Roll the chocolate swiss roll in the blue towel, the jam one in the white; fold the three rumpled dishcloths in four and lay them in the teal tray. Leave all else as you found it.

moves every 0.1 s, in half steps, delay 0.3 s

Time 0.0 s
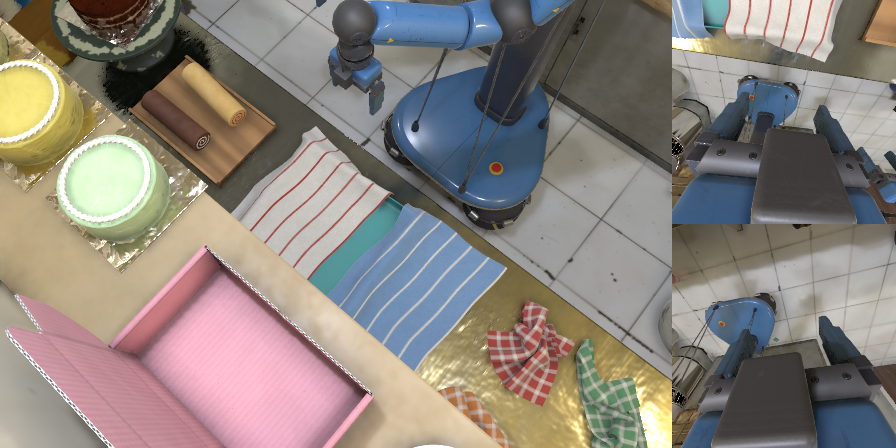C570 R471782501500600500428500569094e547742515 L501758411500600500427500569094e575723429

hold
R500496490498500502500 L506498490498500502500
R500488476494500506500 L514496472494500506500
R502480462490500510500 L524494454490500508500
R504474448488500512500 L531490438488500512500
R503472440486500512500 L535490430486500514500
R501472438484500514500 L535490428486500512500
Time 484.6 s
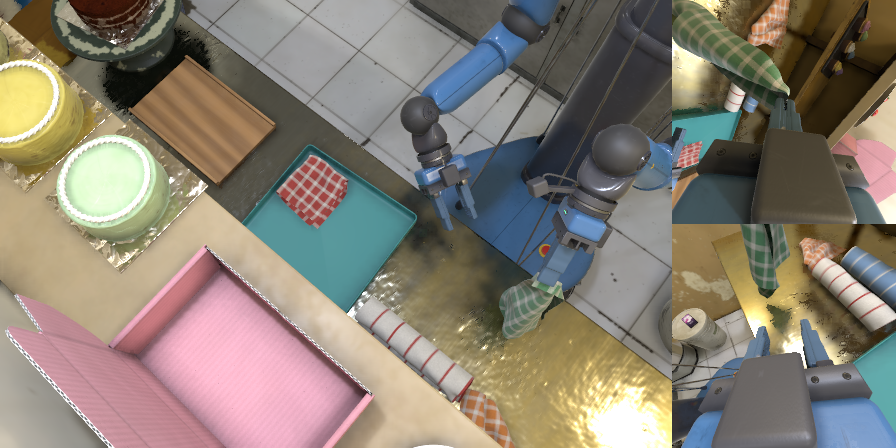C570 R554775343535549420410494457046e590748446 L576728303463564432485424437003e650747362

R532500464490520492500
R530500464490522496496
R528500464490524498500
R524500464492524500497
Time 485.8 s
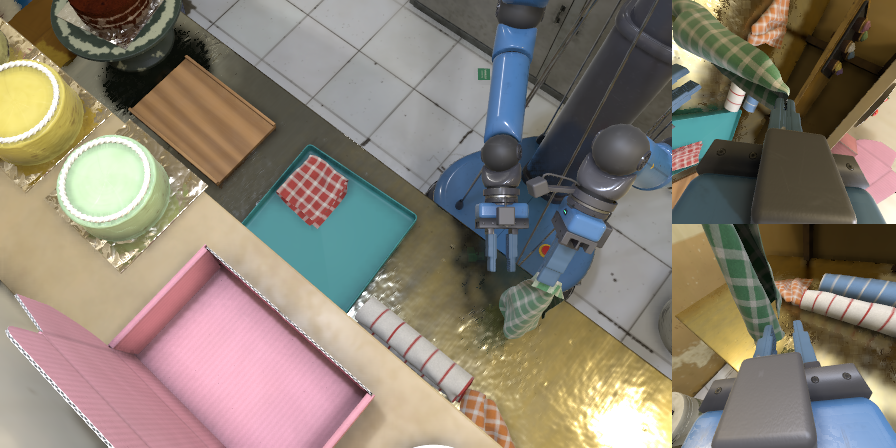C570 R571776318496528404400499504027e588748453 L576728303463564432485424437003e650747362

R498502486
hold
hold
hold
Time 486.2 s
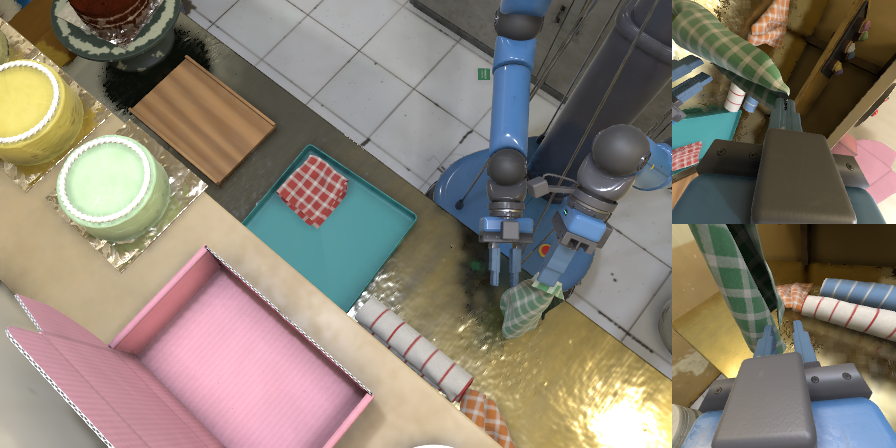C570 R571777312494527404400500506027e586748447 L576728303463564432485424437003e650747362

hold
hold
hold
hold
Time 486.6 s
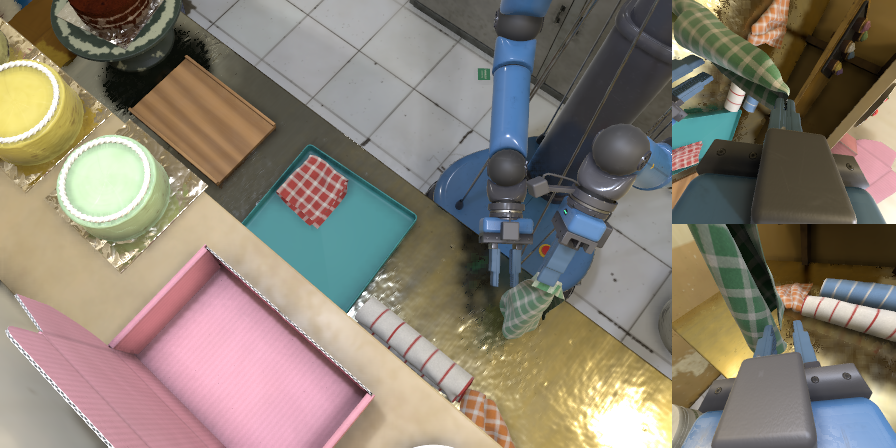C570 R571777312494527404400500506027e586748446 L576728303463564432485424437003e650747362

hold
R500500494
R498502488
R498504480
R500504476
R500504474
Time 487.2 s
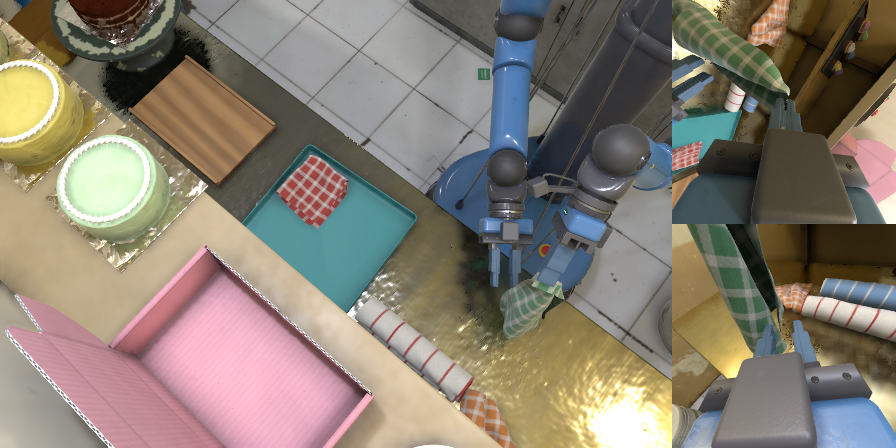C570 R571777311494527404400500506027e586748446 L576728303463564432485424437003e650747362

R500502474
R500504478
R498504480
R498504486
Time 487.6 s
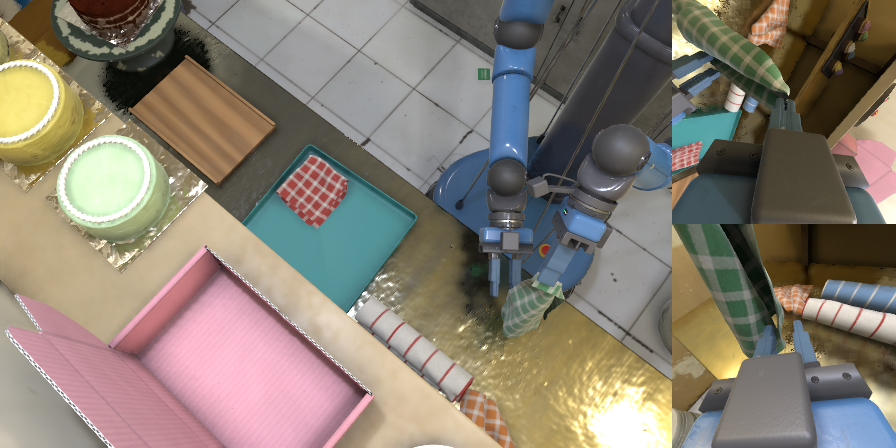C570 R571778306494527404400500506027e585749441 L576728303463564432485424437003e650747362

R500500490
R500500494
hold
hold
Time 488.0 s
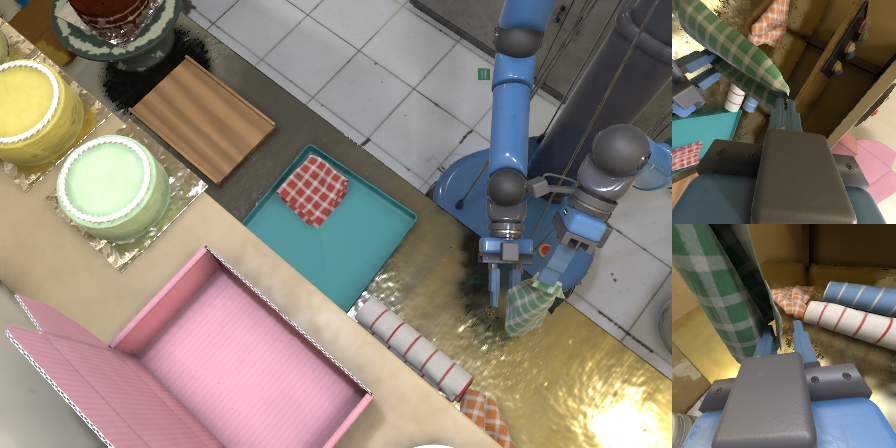C570 R570779302494527404400500506027e585748436 L576728303463564432485424437003e650747362

hold
hold
hold
hold
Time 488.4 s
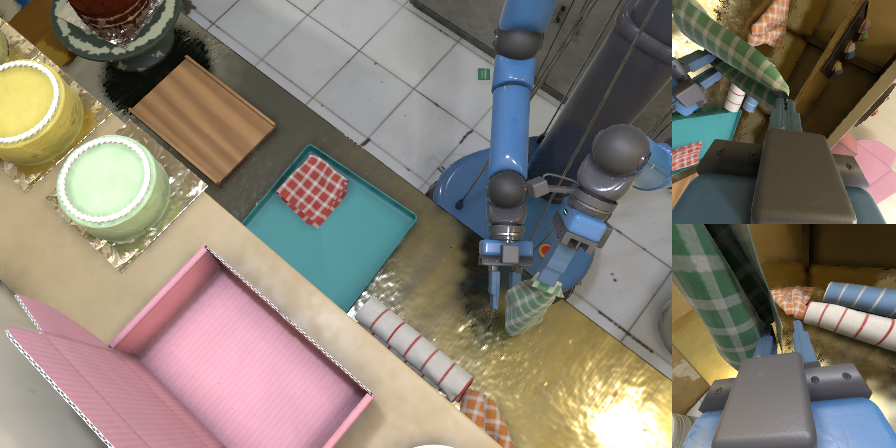C570 R570779301494527404400500506027e585748435 L576728303463564432485424437003e650747362

hold
hold
hold
hold
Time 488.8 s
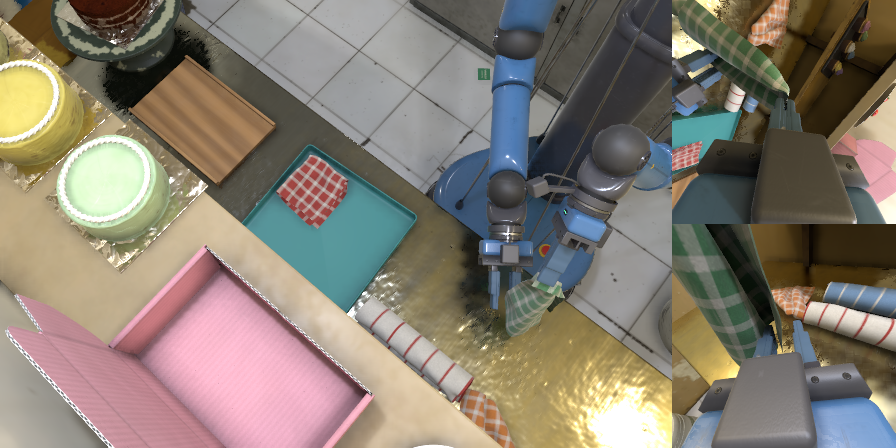C570 R570779301494527404400500506027e585748435 L576728303463564432485424437003e650747362

hold
hold
hold
hold
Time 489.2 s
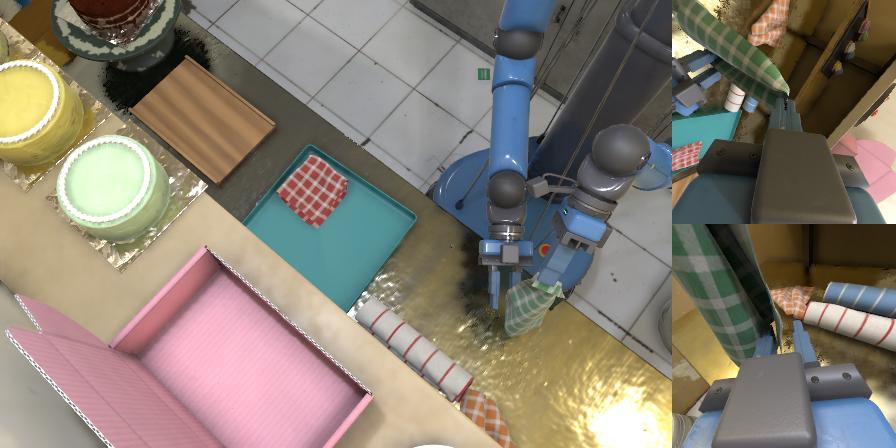C570 R570779301494527404400500506027e585748435 L576728303463564432485424437003e650747362

hold
R500500500500500500473
hold
hold
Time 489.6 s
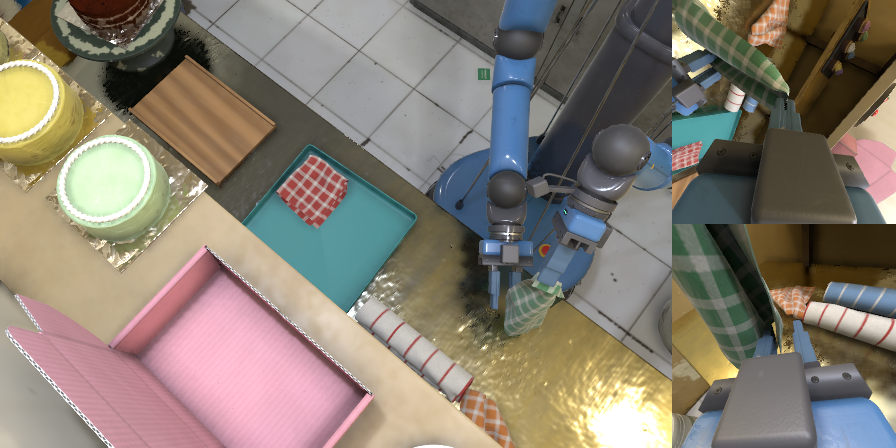C570 R570779301494527404400500506027e585748435 L576728303463564432485424437003e650747362

hold
hold
hold
hold
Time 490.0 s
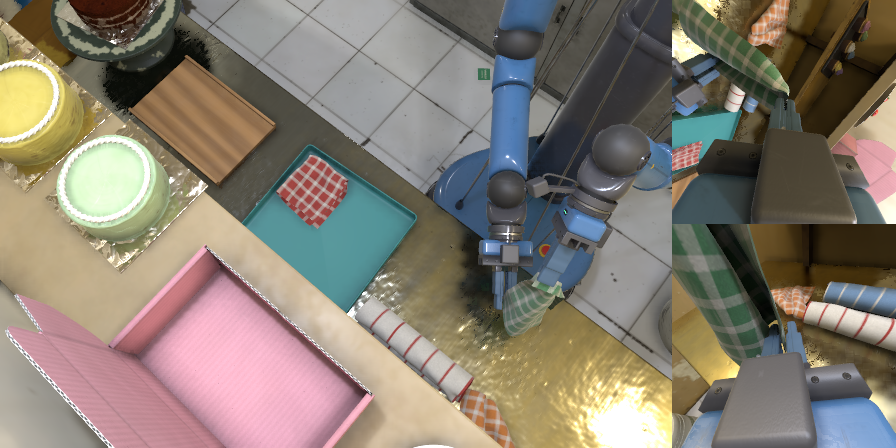C570 R570779301494527404400500506006e585748435 L576728303463564432485424437003e650747362

hold
hold
hold
hold
